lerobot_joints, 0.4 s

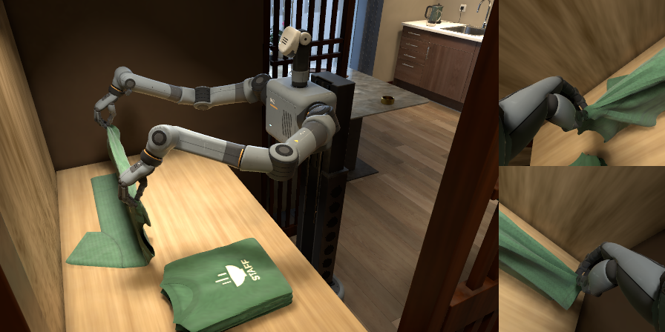R joints 57 48 -14 61 48 -78 5, 741 -438 262, 0 0 -100, 100 -2 0, 0, tips 18 47 120, 25 60 124, 6 60 124, -13 55 121. L joints 72 48 -54 77 58 -72 42, 753 186 262, 0 0 -100, -100 2 0, 0, tips 18 -45 120, 25 -60 124, 6 -61 124, -13 -56 121. Torso joints 730. Base. Camera 870 1205 935, -38 -77 -50, -89 45 -1
{"right_j1.pos": 57.3, "right_j2.pos": 48.2, "right_j3.pos": -14.3, "right_j4.pos": 60.7, "right_j5.pos": 47.5, "right_j6.pos": -78.0, "right_j7.pos": 4.8, "right_grip.pos": 0, "right_thumb_x.pos": 18.1, "right_thumb_y.pos": 46.6, "right_thumb_z.pos": 119.7, "right_index_x.pos": 24.7, "right_index_y.pos": 60.2, "right_index_z.pos": 124.3, "right_middle_x.pos": 5.6, "right_middle_y.pos": 60.3, "right_middle_z.pos": 124.1, "right_ring_x.pos": -13.2, "right_ring_y.pos": 54.5, "right_ring_z.pos": 120.7, "left_j1.pos": 72.3, "left_j2.pos": 48.2, "left_j3.pos": -53.9, "left_j4.pos": 77.5, "left_j5.pos": 57.8, "left_j6.pos": -71.9, "left_j7.pos": 41.8, "left_grip.pos": 0, "left_thumb_x.pos": 18.1, "left_thumb_y.pos": -44.5, "left_thumb_z.pos": 120.2, "left_index_x.pos": 24.7, "left_index_y.pos": -60.3, "left_index_z.pos": 124.1, "left_middle_x.pos": 5.6, "left_middle_y.pos": -60.7, "left_middle_z.pos": 123.9, "left_ring_x.pos": -13.4, "left_ring_y.pos": -56.0, "left_ring_z.pos": 121.3, "t1.pos": 730.1, "forward.pos": 0.0, "left.pos": 0.0, "turn_left.pos": 0.0}

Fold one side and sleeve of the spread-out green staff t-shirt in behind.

{"right_j1.pos": 54.1, "right_j2.pos": 49.0, "right_j3.pos": -12.8, "right_j4.pos": 64.9, "right_j5.pos": 47.6, "right_j6.pos": -78.4, "right_j7.pos": 6.0, "right_grip.pos": 0, "right_thumb_x.pos": 21.1, "right_thumb_y.pos": 67.1, "right_thumb_z.pos": 108.8, "right_index_x.pos": 22.7, "right_index_y.pos": 41.3, "right_index_z.pos": 116.4, "right_middle_x.pos": 5.6, "right_middle_y.pos": 51.2, "right_middle_z.pos": 120.1, "right_ring_x.pos": -13.3, "right_ring_y.pos": 54.4, "right_ring_z.pos": 120.8, "left_j1.pos": 70.7, "left_j2.pos": 49.8, "left_j3.pos": -53.5, "left_j4.pos": 80.9, "left_j5.pos": 57.0, "left_j6.pos": -72.1, "left_j7.pos": 43.3, "left_grip.pos": 0, "left_thumb_x.pos": 21.1, "left_thumb_y.pos": -65.6, "left_thumb_z.pos": 109.4, "left_index_x.pos": 23.7, "left_index_y.pos": -43.1, "left_index_z.pos": 116.9, "left_middle_x.pos": 5.6, "left_middle_y.pos": -52.8, "left_middle_z.pos": 120.5, "left_ring_x.pos": -13.6, "left_ring_y.pos": -56.7, "left_ring_z.pos": 121.2, "t1.pos": 730.1, "forward.pos": 0.0, "left.pos": 0.0, "turn_left.pos": 0.0}
